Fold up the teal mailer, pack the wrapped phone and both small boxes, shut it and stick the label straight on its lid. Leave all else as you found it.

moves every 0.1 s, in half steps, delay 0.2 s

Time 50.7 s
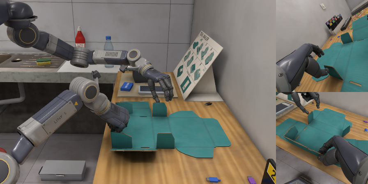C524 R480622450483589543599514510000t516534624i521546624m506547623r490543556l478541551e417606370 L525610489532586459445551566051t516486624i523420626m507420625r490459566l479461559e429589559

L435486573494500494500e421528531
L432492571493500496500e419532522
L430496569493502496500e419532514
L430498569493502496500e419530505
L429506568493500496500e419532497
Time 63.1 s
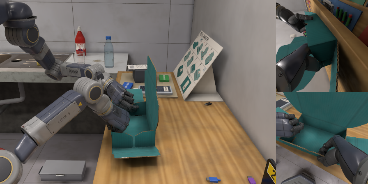C524 R479624451477588542597520511000t516531624i521543623m506544622r490543556l478541551e419605371 L497623490584554508490501599000t511459624i523446626m506446624r490457556l478458551e397607562

L517474500t500503500i499495500m500496500
L506470500t502512500i500488500m500488500r500502504l501502502
L489462500499498501500t503520501i500482500m500482501r500501504l500501503
L477456499496496504500t504526501i501476500m500476501r500502507l501502505
L480456502491490508500t503520500i501482500m500482501l500501503
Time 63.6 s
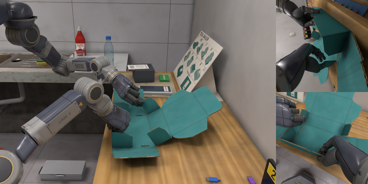C524 R480624451477588542597520511000t516531624i521543623m506544622r490543556l478541551e419605370 L502616491582556508490500599011t510465624i522439626m506440624r490458557l478458552e405602564

L490460504487486515500m500489500r500500504l500500502
L496464504484484518500r500500502l500500502
L498468504485484517500r500500502
L498476504488488514500
L500482503491492508500r500500501l501500502
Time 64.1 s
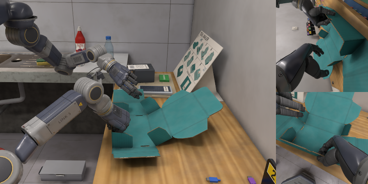C524 R480624451477588542597520511000t516531624i521543623m506544622r490543556l478541551e419605371 L498605492575565510480508598061t514491624i524415626m506415625r490459564l478460557e408601564

L501490501496494504500r500500501
hold
Ll500501501
hold
Li500499500
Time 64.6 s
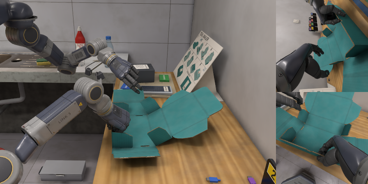C524 R480624451477588542597520511000t516531624i521543623m506544622r490543556l478541551e419605371 L498601493569571511472513595062t514492624i524415626m506415625r490460566l479461560e411600563

Lt500506501i500492499m500497500r500500501
Lt499519499i499478495m500485498r499499515l501500505
Lt499531492i498467488m499469491r497477541l499493529
Lt501536483i497468485m498462485r496434545l494459545
Lt501526484m498473488r498414522l489422524
Lt501515488i499487491m499487492r500439501l489423496
Lm500494495r502473492l494452479
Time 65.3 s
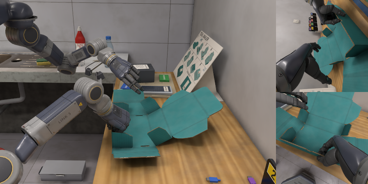C524 R480624451477588542597520511000t516531624i521543623m506544622r490543556l478541551e419605371 L498601493569571511472513595096t514522618i522383615m505386618r487438608l478454590e411600563

Lm500496497r501488493l501485488
Lr499503503l500503504
Lr498505504l501504504
Lr497508505l497503503
Lr496509504l497507506
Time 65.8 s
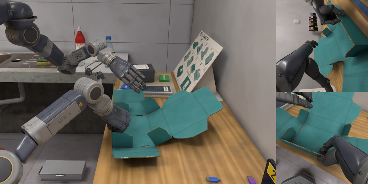C524 R480624451477588542597520511000t516531624i521543623m506544622r490543556l478541551e419605371 L498601493569571511472513595096t515536606i521370607m504370608r488373607l468378588e411600563

Lr495509504l497507506
Lr496509503l497507506
Lr498509503l497508505
Lr500509502l497508505
Lr500509502l498508505
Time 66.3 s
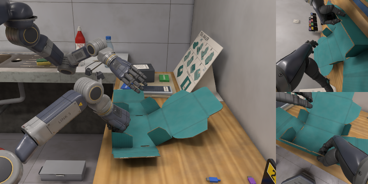C524 R480624451477588542597520511000t516531624i521543623m506544622r490543556l478541551e419605371 L498601493569571511472513595096t515536606i521370607m504370608r482387614l465388596e411600563

Lr501509502l498508504
Lr501509501l498508504
Lr501509501l498509504
Lr501509501l499508503
L500500500499500501500r501509500l501508503
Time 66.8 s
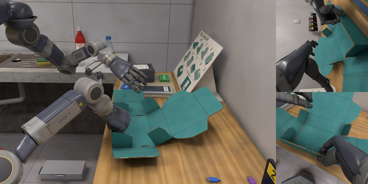C524 R480624451477588542597520511000t516531624i521543623m506544622r490543556l478541551e419605371 L498601493569571511472513595096t515536606i521370607m504370608r482402618l460401604e411600563

L500498503493494507500r501509500l502507502
L504496507488488514500r501509500l503507502
L505494509484484518500r501509499l503507502
L507492510483482519500r501508499l503507501
L505490511481480521500r502508499l503507501
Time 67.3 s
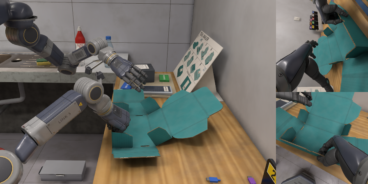C524 R480624451477588542597520511000t516531624i521543623m506544622r490543556l478541551e419605370 L498601493565575511467516593096t515536606i521370607m504370608r483416618l461413608e411600563

L505490511481480521500r502508498l503507501
L505492511481480521500r501508498l503507500
L507492510480480522500r501508498l503507500
L508492512480480522500r501508497l503507500
L507494513482480522500r501508497l503507500
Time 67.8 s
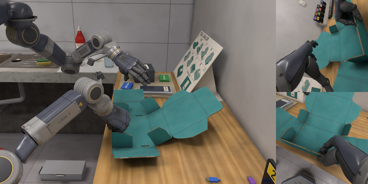C524 R480624451477588542597520511000t517531624i521543623m506544622r490543556l478541551e419605370 L499599496548588506447523582096t515537606i521370607m504370608r486429616l466424610e415599561

L505494511482480522500r501508497l503507499e511488503
L505494511481480521500r501507497l503507499
L505496511481480521500r501507496l503507499
L504500510481480521500r501507496l503507498
L507500510481480521500r501507496l503507498
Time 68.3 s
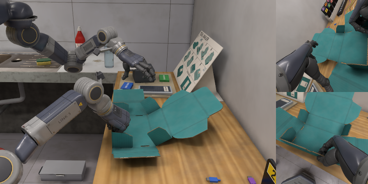C524 R480624451477588542597520511000t516531624i521543623m506544622r490543556l478541551e419605371 L500597499528596496428523565096t515536606i521370607m504370608r487442612l470435609e419596561

L507502510481480521500r501506496l503507498
L504502510481480521500r501506495l503507497
L503504509480480522500r501506495l503507497
L504504507480480522500r501506495l503507497
L504508507481480521500r500505495l502506497
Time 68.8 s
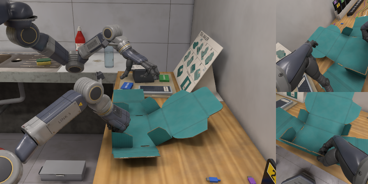C524 R480624451477588542597520511000t516531624i521543623m506544622r490543556l478541551e419605371 L501598502510598482413517546096t515536606i521370607m504370608r489452605l475447606e421596560

L503508509481480521500r500505495l502506496
L503510509481480521500r501505494l503506496
L504510507481480521500r501505494l503506496
L503512506481482521500r501504494l503506496e500502500
L503512506481480521500r501504494l503505496
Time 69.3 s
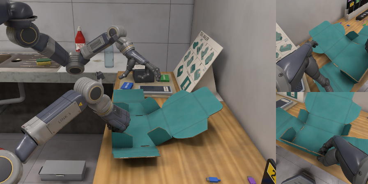C524 R480624451477588542597520511000t516531624i521543623m506544622r490543556l478541551e419605371 L501599504496593464404505526096t515537606i521370607m504370608r489460597l478457601e421597558

L501512507481480521500r500504494l503505495
L500514506481480521500r500504494l503505495
L501516504481480521500r500503494l503505495
L501516504481480524500r501503494l503504495
L501514504481480524500r501503494l503504495
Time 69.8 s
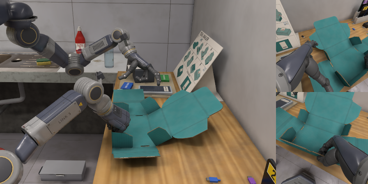C524 R480624451477588542597520511000t516531624i521543623m506544622r490543556l478541551e419605370 L501602505486583446401489508096t515537606i521370607m504370608r490467587l481465594e420599557

L501514504481480521500r500502494l503504495
L500514506483482519500r500502494l503503495
L500512506485486517500r500502494
L500508503488488511500r500502494l502500497
L500504500494494506500r500501494l502500498
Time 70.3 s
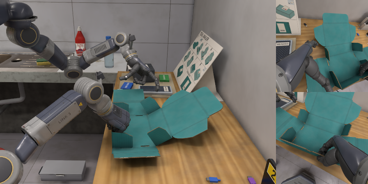C524 R480624451477588542597520511000t516531624i521543623m506544622r490543556l478541551e419605370 L501606506482568429405468493096t515537606i521370607m504370608r491471578l483472587e419602555

Ll502500498
Lr500500496l502500498
Lr500499497l502499498
L500504497r500499497l502499498
R500514497 L503516492r500499497l502499498
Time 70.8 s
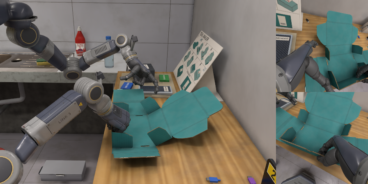C524 R480624451477588542597520511000t516531624i521543623m506544622r490543556l478541551e419605370 L501607506482563425408463490096t515536606i521370607m504370608r491472570l483474582e418603555

R500516497499502499500 L506530483r500499497l502499498
R500518497 L509540478500502500500l502499498
R499518499500502497500 L509546475r499499497l501499498e497510489
L509548472l501499498
R500518497 L508544465r499499498l501499498
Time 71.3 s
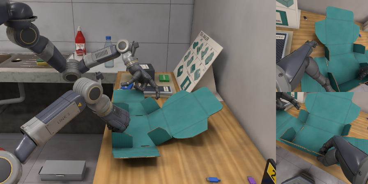C524 R480624451479588542598519511000t517531624i521543623m506544622r490543556l478541551e418606370 L503614502482563425408463491096t515537606i521370607m504370608r492470567l483473578e418605552

L507534458500502500500r500499498l502499497
L505522453r500498498
L502510456r500498498l502500497
L501502466500498500500r500498498l502500497
L496492482499498499500r500498498l501499497
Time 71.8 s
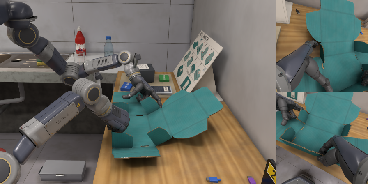C524 R480624451480588543598517511000t517531624i521543623m506544622r490543556l478541551e417606370 L505623492481563425408463493096t515537606i521370607m504370608r491468564l483473574e418608548

L489486491496498498500r499498498
R499516499499500501500 L482482495492496497500r499498498l501499498
L475482494489496494500r499498498l501499498
L472486494489498491500i501502502l501499497
L470492492489498488500r500498498
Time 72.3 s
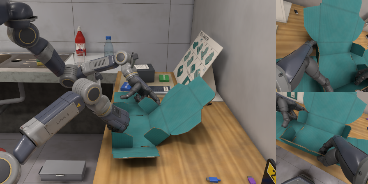C524 R480624450480588542598517511000t517531624i521544623m506545622r490543556l478541551e417606370 L502620488484560422407464491096t515537606i520368605m504370608r490464561l482472570e416610546

L468498492489498486500r500499499l501499497
L466502491490498484500e447528479
L472504491495500486500l501499498e455522482
L479504492496502490500l501499498e468516481
L487504493m500502501l501499498
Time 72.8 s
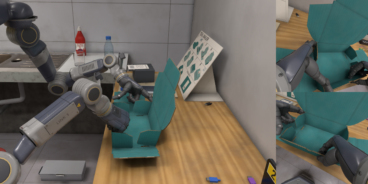C524 R480624450480588542598517511000t517531624i521544623m506545622r490543556l478541551e417606370 L495618487495554416404476490096t515537606i521367604m504368608r490462559l482471567e403618541

Ll501499498
Ll501499498
Ll501499498
L497502494500502500500l501499498
R499518499500502500500 L494506494501500499500l500499498
R497520497499502499500 L493508496502498496500l500499498
R497520497499500499500 L493510496502498493500l500499498
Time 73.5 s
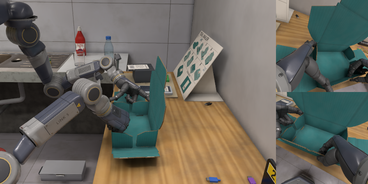C524 R480624450480588542598517511000t517531624i521544623m506545622r490543556l478541551e417606370 L493619486497553415403479490096t515537606i521367604m504367607r490462559l482469563e399620539

L494512497502500493500m500503501l501499498
R499518499 L496512496500502494500l501499498
L497512497500502494500i498503502l501499498
L497512497t497499501l500499498
Li498502502m500501501l500499498
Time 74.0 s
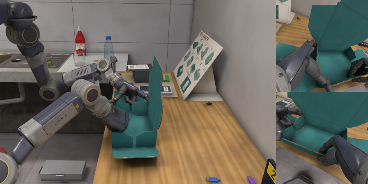C524 R479624450481589543598516511000t517532624i521544623m506545622r490543556l478541551e416607370 L493620486502554416402486488096t517537606i522367604m504368607r490462559l481468561e395622535

Ll500498498
hold
Lt495499501l501498498
Rt500518495i500497499m499497499
R499512499t500506499i500499500m500499500
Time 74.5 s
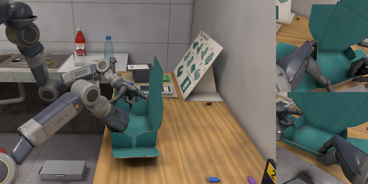C524 R479624450481588543598516511000t517532624i521544623m506545622r490543556l478541551e416607370 L492621486502553416402487489096t520538605i521366604m504368607r490462559l480465557e394622534

R499508499t500499500i500501500m500501500
R500504500t500498500i500502500m501502500
R499498499t500497500i500504500m500504500
R499494499t500497499i500506501m500505500 L497506497501500499500
R499490499t499490500i501516502m501519502r500500503l500500503
R499490499t498483500i501529503m501525503r500499503l500498504
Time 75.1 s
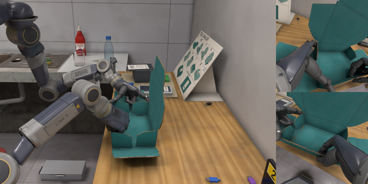C524 R479625450480589542598517511003t517528625i522546623m507547622r490543556l478541551e416607371 L493621486502553416402486489096t520538605i521366604m504368607r490462559l480465557e394623534

R499488501499500499500t498481500i501529501m500526502r500498507l501498506
R493472507493498493500t499489500m499519501r500499503
R486456511486496486500t499498500i501509499l500500503
R483444511481494480500t500502500r500500502l500500502e543464495
R483438508478490477500e548456493
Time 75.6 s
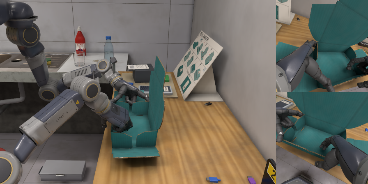C524 R479621451482590540598515511054t515509625i523579626m507577625r490541562l479539557e419605370 L493621486502554416402486488096t520538605i521366604m504368607r490462559l480465557e394623534

R483444497481484477500i500501500e533462488
R483450483484478477500r500500502l501500501
R482458470488474478500r500500502
R485464461491472481500l500500501
R487468457492470483500r500499501
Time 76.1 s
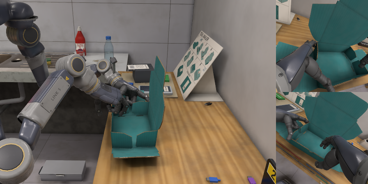C524 R475606450499597522598496522056t515511624i524582625m506582625r490541564l479539559e427596368 L493621487502554416402486489096t520538605i521366604m504368607r490462559l480465557e394623534

R487470454493468484500r500499501
R487470452493468484500
R491472445495470486500e444492456
R505484427506478492500e425506461
R519498407517488500500
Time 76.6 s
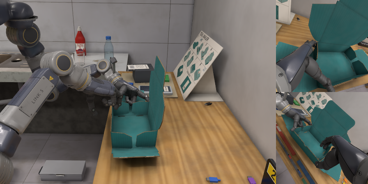C524 R472597438510598516586483549056t515511624i524582625m506582625r490540566l478539560e417593356 L493621486502554416402486489096t520538605i521366604m504368607r490462559l480465557e394623534

R529510403525496509500
R536518408529504513500
R540524412531508515500 L497508497
R539526413529508516500
R537524412529508516500e496502501
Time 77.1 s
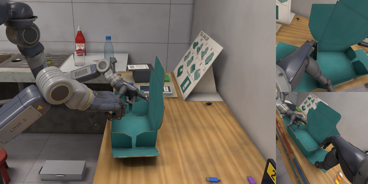C524 R478597415507594533581476553056t515511624i524582625m506582625r490540566l478539560e399599352 L493621486502554416402486489096t520538605i521366604m504368607r490462559l480465557e394623534

R537526412529508516500e504496499
R537544420525508515500e511500503
R537560437520506512500e518504508
R526560461511504506500e515506510
R516550482
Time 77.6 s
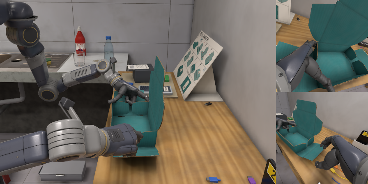C524 R489605392497582558588476540056t515511624i524582625m506582625r490540566l478539560e397600353 L492621486502554416402486488096t520538605i521365604m504368607r490462559l480465557e394623534

R507528496
hold
hold
hold
hold
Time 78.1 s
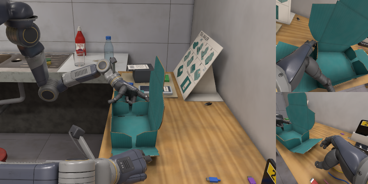C524 R493616387496578562590476537056t515511624i524582625m506582625r490540566l478539560e399602355 L492621486502554416402486488096t520538605i521365604m504368607r490462559l480465557e394622534

hold
R499498501
R499496501
hold
R499498501
hold
R499502501500498500500
R497514506500490494500
R494526511500484486500
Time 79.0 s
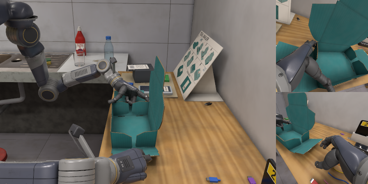C524 R493615387496579561590476537056t515511624i524582625m506582625r490540566l478539560e399602355 L492621486502554416402486488096t520538605i521365604m504368607r490462559l480465557e394622534

R494538522500480483500
R495542530502480484500
R495532532502488490500
R495516530500494494500
R497492525499490493500
